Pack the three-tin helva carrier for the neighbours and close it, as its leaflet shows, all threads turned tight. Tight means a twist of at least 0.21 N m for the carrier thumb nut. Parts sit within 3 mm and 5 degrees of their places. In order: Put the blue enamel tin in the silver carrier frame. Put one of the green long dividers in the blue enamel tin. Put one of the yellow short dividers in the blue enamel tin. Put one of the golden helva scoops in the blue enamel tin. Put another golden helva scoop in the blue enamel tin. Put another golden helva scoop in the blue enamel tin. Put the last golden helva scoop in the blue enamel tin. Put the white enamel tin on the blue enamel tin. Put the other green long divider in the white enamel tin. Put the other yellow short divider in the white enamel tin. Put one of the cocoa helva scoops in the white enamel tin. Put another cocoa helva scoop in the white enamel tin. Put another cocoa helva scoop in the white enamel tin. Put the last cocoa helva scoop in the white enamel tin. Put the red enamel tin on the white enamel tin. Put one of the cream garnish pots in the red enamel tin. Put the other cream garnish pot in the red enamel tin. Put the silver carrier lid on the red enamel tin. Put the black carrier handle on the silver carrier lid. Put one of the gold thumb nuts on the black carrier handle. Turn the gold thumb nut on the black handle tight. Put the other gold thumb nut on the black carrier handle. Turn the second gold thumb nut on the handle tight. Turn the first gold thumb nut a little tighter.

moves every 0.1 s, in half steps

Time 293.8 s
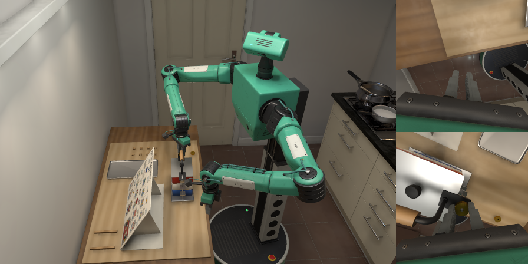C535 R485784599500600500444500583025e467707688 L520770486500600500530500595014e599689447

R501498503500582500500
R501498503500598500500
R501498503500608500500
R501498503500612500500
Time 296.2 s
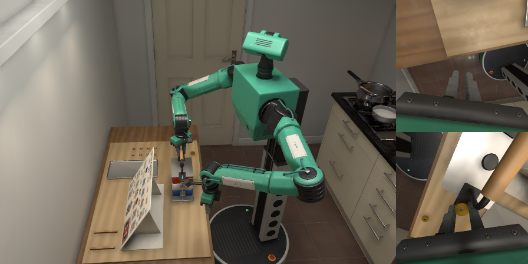C535 R485784599500600500422500437025e480741692 L520770486500600500530500595014e599689447

hold
hold
hold
R504498501500500500510
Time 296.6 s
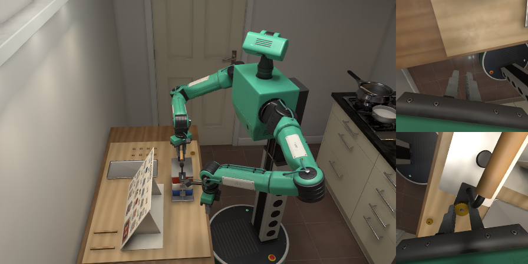C535 R485784599500600500419500442025e480741691 L520770486500600500530500595014e599689447

hold
hold
hold
R501496504500488500500
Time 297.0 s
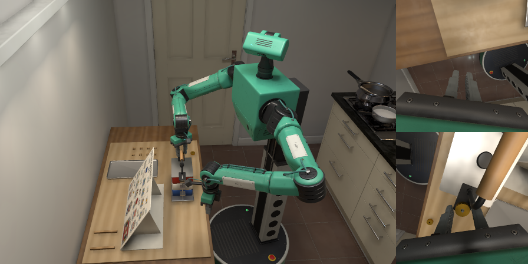C535 R485784599500600500419500441035e480742691 L520770486500600500530500595014e599689447

R501492504500472500500
R501486504498450499500
R502480507498428499500
R501480511500408500500
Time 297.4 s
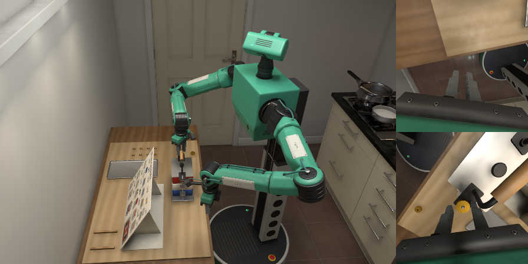C535 R485781600500600499451500413035e478738692 L520770486500600500530500595014e599689447

R501488511500394500500
R501496509500388500500
R500498506500386500500
R501498503500386500500
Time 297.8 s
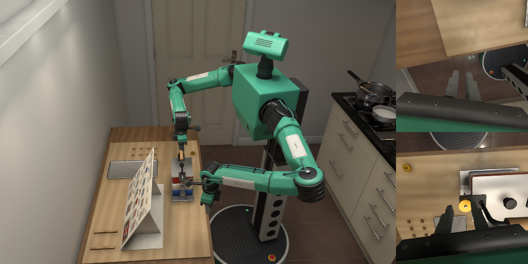C535 R485780601500600500530500405035e475730693 L520770486500600500530500595014e599689447

R501500503498384499500e485462500
R501500503498384499500
R501498503498386499500
R501498503500386500500
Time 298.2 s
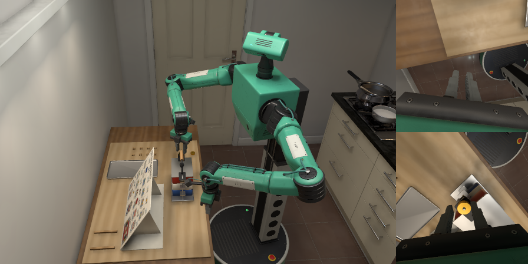C535 R485780601501600500591499459035e473723693 L520770486500600500530500595014e599689447

R501498503499384502500
R501498503498384499500
R501498503500386500500
R501498503500386500500
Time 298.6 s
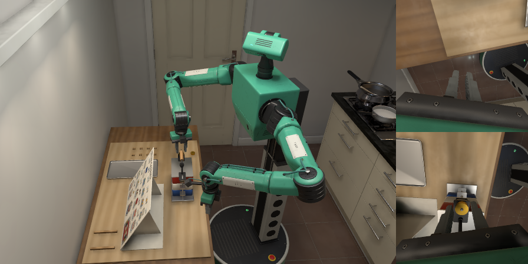C535 R485780601500600500591500541035e471718693 L520770486500600500530500595014e599689447

R503498503500384500500
R501498503500384500500
R501498503498386499500e493472496
R501498503500386500500
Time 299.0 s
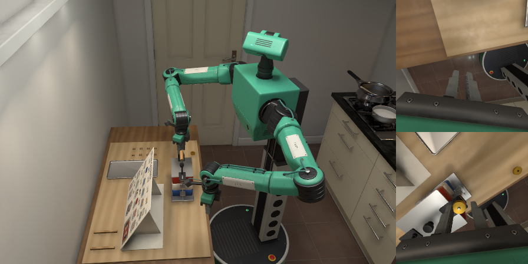C535 R485780601500600499529500596035e469713692 L520770486500600500530500595014e599689447

R501498503500386500500
R502500501500392500500
R501498496500404500500
R502506494500420500500
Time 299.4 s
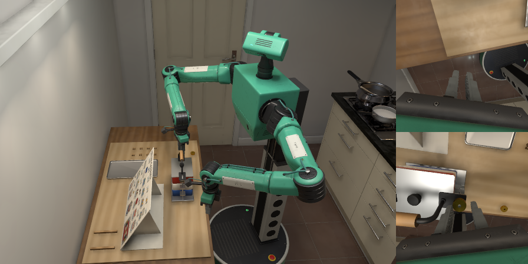C535 R485780600500600500456500590035e468708690 L520770486500600500530500595014e599689447

R502520494500438500500
R503524499500460500500
R502512501500482500500
hold
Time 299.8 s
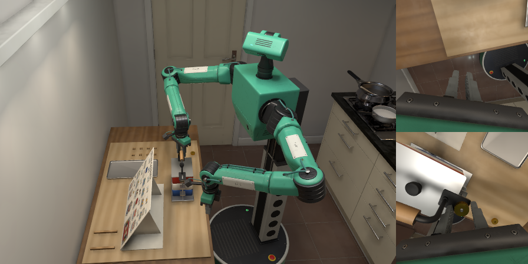C535 R485784599500600500435500576035e468709688 L520770486500600500530500595014e599689447

hold
R503498503498500499492
R503498503498502499500
R501498503500518500492
R501498503499538502500
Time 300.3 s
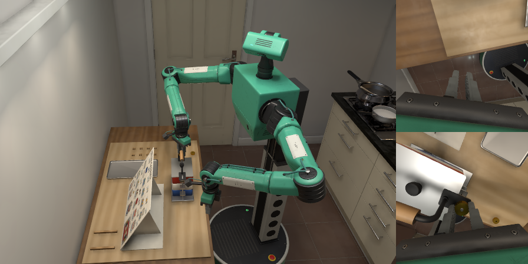C535 R485784599500600500439501579025e468709689 L520770486500600500530500595014e599689447

R501498503499560502500
R501498503500580500500e502510501
R501498503500598500492
R501498503500608500500
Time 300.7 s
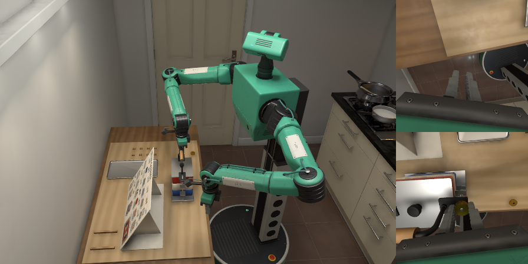C535 R485784599500600499491501600025e469712689 L520770486500600500530500595014e599689447

R501498504500612500500
R501498504500614500500
R501498504500614500500
R501498504500614500500
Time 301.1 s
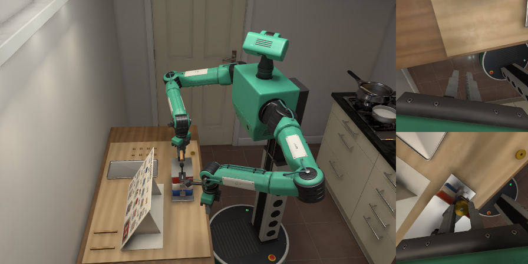C535 R485784599500600499567501574025e470718691 L520770486500600500530500595014e599689447

R501498504500614500500
R503498505500614500500
R503498505500614500500e508522502
R503498505498614499500
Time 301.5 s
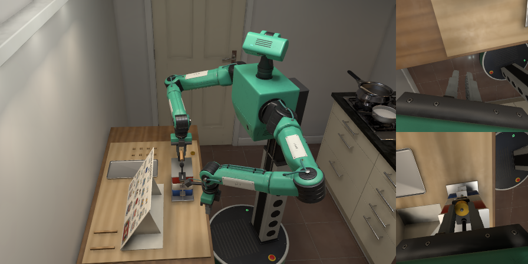C535 R485784599500600500600500500025e472724691 L520770486500600500530500595014e599689447

R503498505498612499500
R504498506500614500500
R504498506501614498500
R504498506501614498500
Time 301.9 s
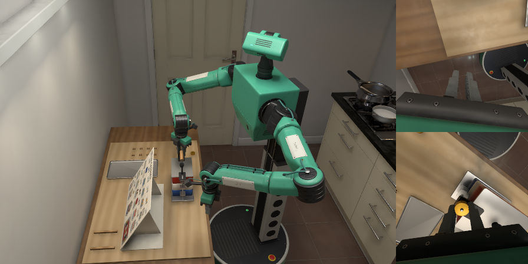C535 R484784599500600499567500426025e475730692 L520770486500600500530500595014e599689447

R505498504500614500500
R505498504500612500500
R505498504498612499500e515530499
R505498504498612499500
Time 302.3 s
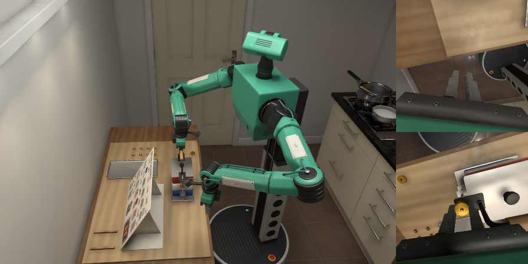C535 R484784599499600500490500400025e478737692 L520770486500600500530500595014e599689447

R506498502498606499500
R506498502498598499500
R506498502498580499500
R506498502498562499500
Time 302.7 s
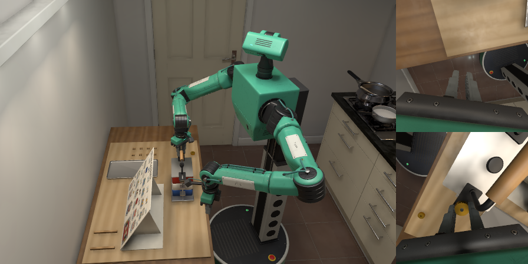C535 R484784599500600500428500431025e482744691 L520770486500600500530500595014e599689447

R506498502498536499500
hold
hold
R506498502498498499510
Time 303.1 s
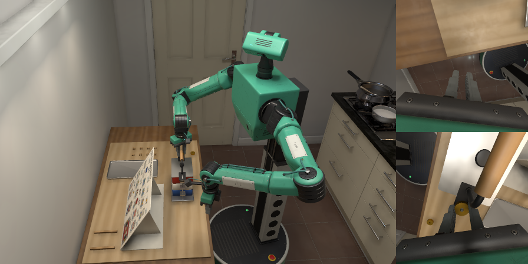C535 R485784599500600500418500443025e483746691 L520770486500600500530500595014e599689447

hold
hold
hold
R500500500500500500500
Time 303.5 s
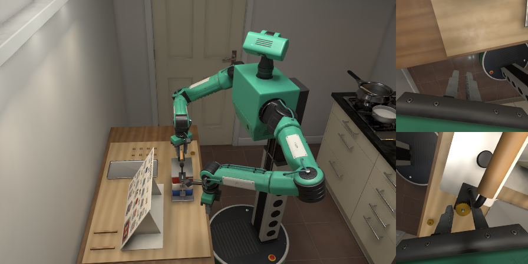C535 R485784599500600499418499443035e483746691 L520770486500600500530500595014e599689447

hold
R501498503
hold
hold
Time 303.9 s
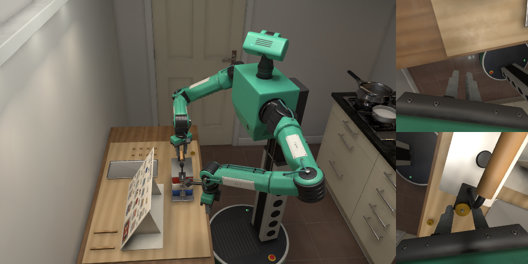C535 R485784599500600499418500443035e483746691 L520770486500600500530500595014e599689447

R501474503
R503452505500496500500
R507450517500472500500e480462510
R510466533500446500500e475438532
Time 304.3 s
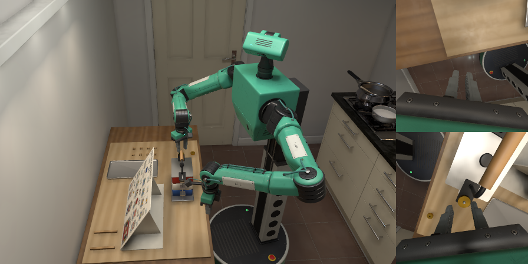C535 R486776601500600500427500432035e481742691 L520770486500600500530500595014e599689447

R513488544500426500500e483440545
R514504547500416500500e495460547
R513514544500414500500
R512516540500412500500
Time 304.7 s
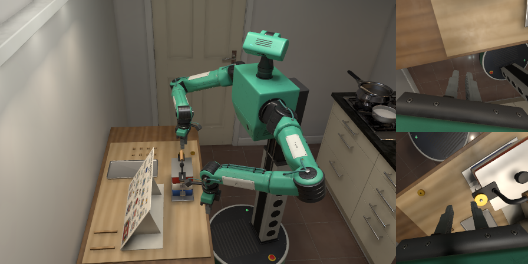C535 R488777610500600499478499402035e479732701 L520770486500600500530500595014e599689447

R512516535500412500500
R512516533500412500500
R512518533500412500500
R512518535500412500500
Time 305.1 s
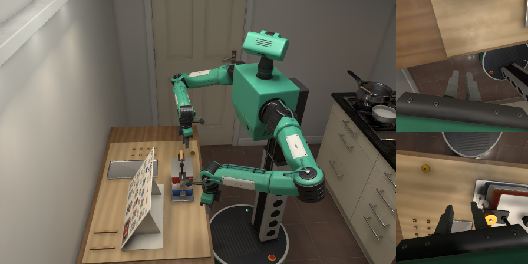C535 R490781617500600500542500409035e481729709 L520770486500600500530500595014e599689447

R510518535500414500500
R510518535500412500500
R512520535500412500500
R513522538500412500500
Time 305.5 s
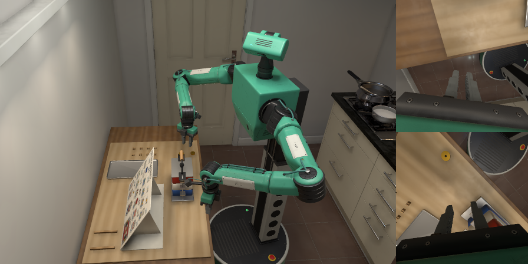C535 R492786624500600500588500453035e483725716 L520770486500600500530500595014e599689447

R515526545500412500500
R516530554500418500500
R523544572500444500500
R529556587500472500500
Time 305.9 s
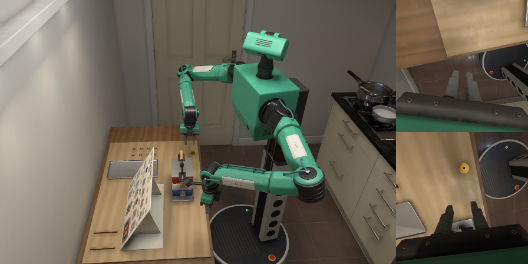C535 R496794637500600500600500500035e489722726 L520770486500600500530500595014e599689447

R529562585
R524558571
R516550549
R510540528
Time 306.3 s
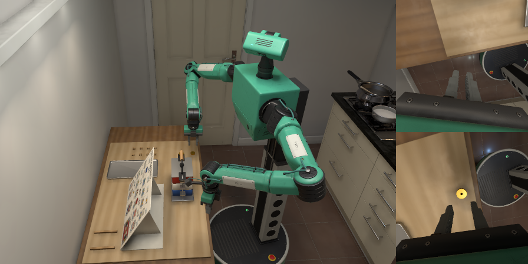C535 R500806650500600500600500502035e500722738 L520770486500600500530500595014e599689447

R505522512
hold
hold
hold
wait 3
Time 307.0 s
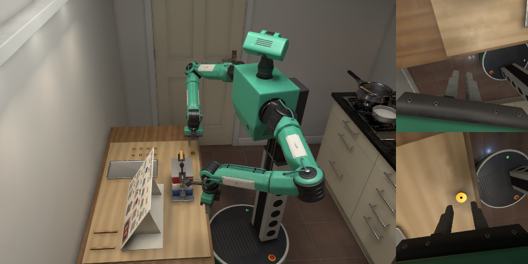C535 R501808651500600500600500502035e501723739 L520770486500600500530500595014e599689447

R501498498
hold
hold
hold
R501520503500500500507
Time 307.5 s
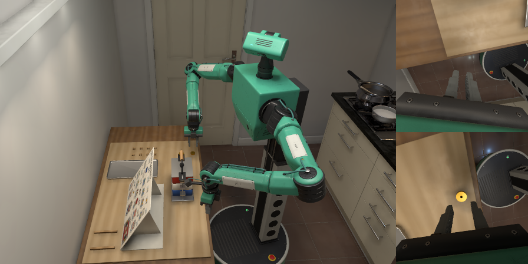C535 R500808650500600500600500502035e501723738 L520770486500600500530500595014e599689447

R501542503
R499558502
R499560502e493522483
R501552503
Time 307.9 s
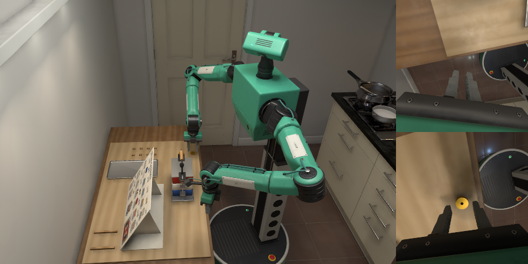C535 R500819650500600500600500502042e500727736 L520770486500600500530500595014e599689447

R502536501
R502520501
hold
hold
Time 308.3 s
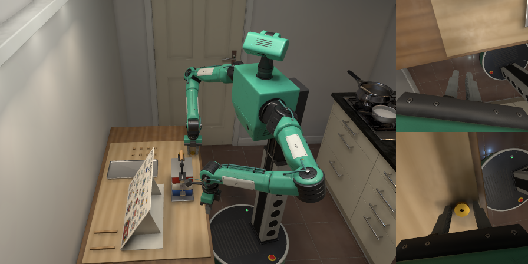C535 R500824650500600500600500502042e500730735 L520770486500600500530500595014e599689447

hold
R502498501500500500460
R502498501500500500460
R502498501500500500464
hold
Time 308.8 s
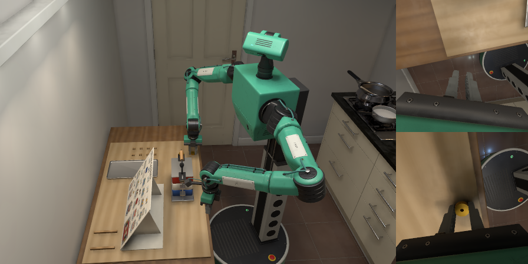C535 R500824650500600500600500502025e500730735 L520770486500600500530500595014e599689447

hold
hold
R502476501
R501448498500498500500
R500422487500492500500
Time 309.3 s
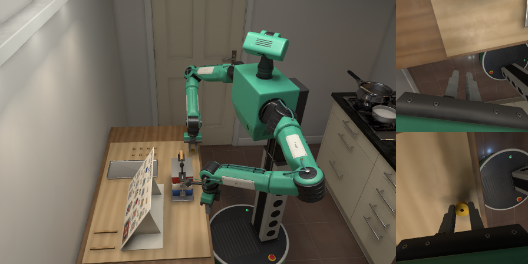C535 R500817650500600500600500503025e500728736 L520770486500600500530500595014e599689447

R498406472500482500500
R495394456500464500500
R492388445500446500500e447462462
R494388439501430498500
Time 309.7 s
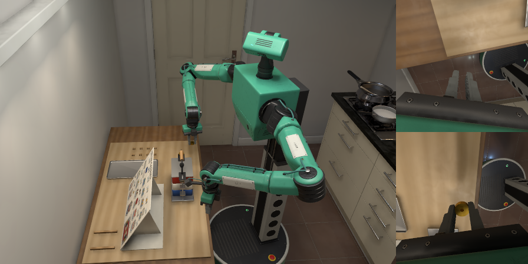C535 R499794640500600500594500533025e493721732 L520770486500600500530500595014e599689447

R495392437501420498500
R494398439500418500500
R494406439500416500500
R494416435500416500500
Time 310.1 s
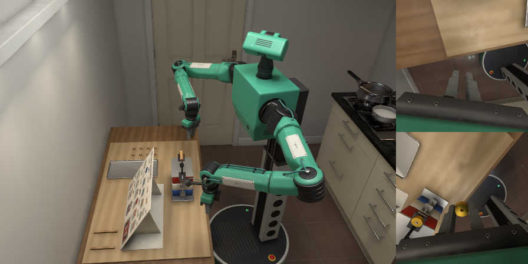C535 R497773627500600500558500582025e481712719 L520770486500600500530500595014e599689447

R493428429498416499500e448452418
R492442420498416499500e452462413
R491454415500416500500e457470406
R489468408500416500500
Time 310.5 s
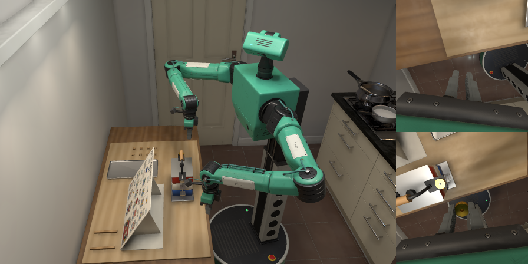C535 R495762609500600500499500600025e471704701 L520770486500600500530500595014e599689447

R488478406498416499500
R491488403498416499500
R490496400497416501500
R489498396499416502500
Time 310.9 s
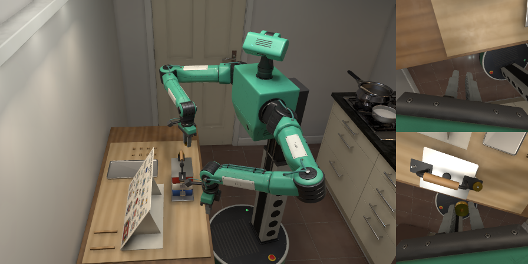C535 R493760587501600500441500581025e465702679 L520770486500600500530500595014e599689447

R488498393499414502500
R488500387498416499500
R488502381498420499500
R488504381497428501500
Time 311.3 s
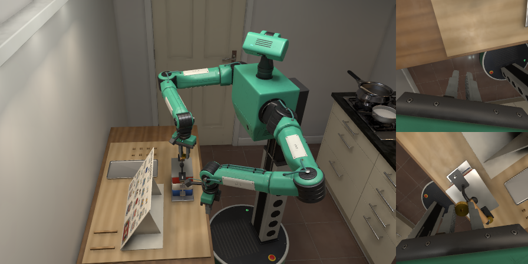C535 R490760562501600501406501533025e465701655 L520770486500600500530500595014e599689447

R487514389497438501500
R492538426497458501500
R496562467497478501500
R499562496
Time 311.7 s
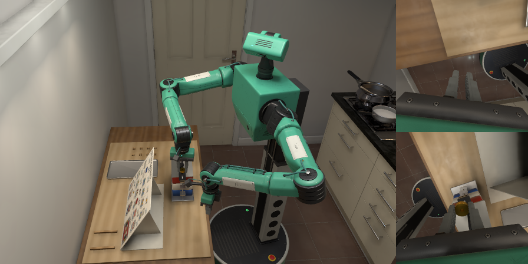C535 R489770548501600500400501507025e469704639 L520770486500600500530500595014e599689447

R501546504
R501524504
hold
hold
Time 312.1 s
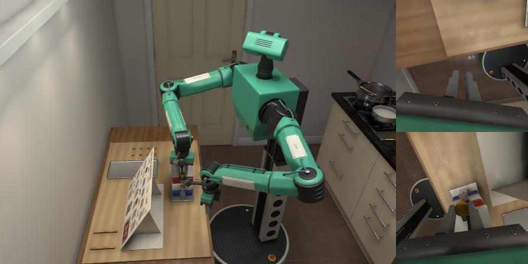C535 R488775548500600500400500507025e469708639 L520770486500600500530500595014e599689447

R503498503
hold
hold
R500498506
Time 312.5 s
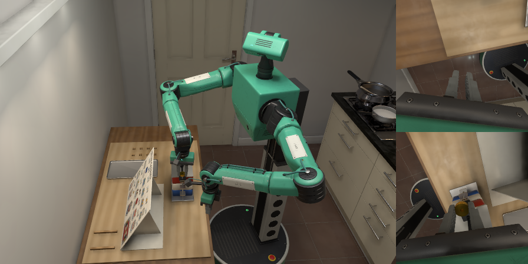C535 R488775548500600500400500507025e469708639 L520770486500600500530500595014e599689447

hold
hold
hold
R503498518
R502502532
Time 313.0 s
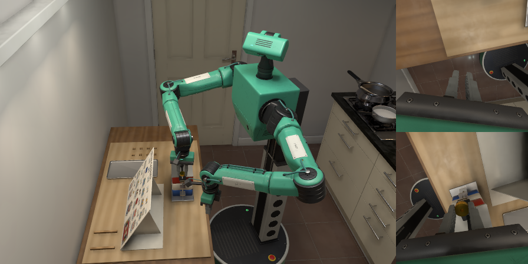C535 R489775549500600500400500507025e469708640 L520770486500600500530500595014e599689447

R501508530
R502514520
R501514509
R501514503
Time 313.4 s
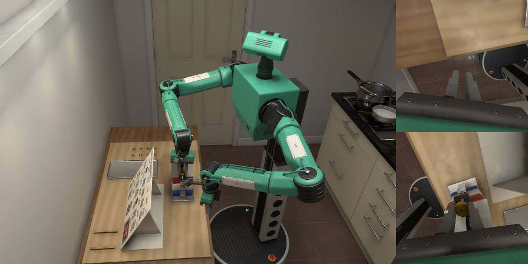C535 R488777553500600500400501507025e468709644 L520770486500600500530500595014e599689447

R502512501
R503510503
R501508504
R501508504
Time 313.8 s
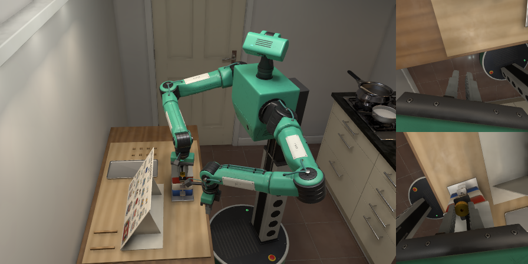C535 R488780553500600500400500507025e469710644 L520770486500600500530500595014e599689447

hold
hold
hold
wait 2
R502498501
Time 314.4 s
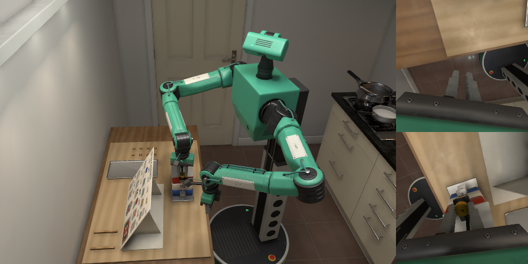C535 R488781553500600500400500507025e469711644 L520770486500600500530500595014e599689447

hold
hold
hold
R503506503
R503514503500502500500
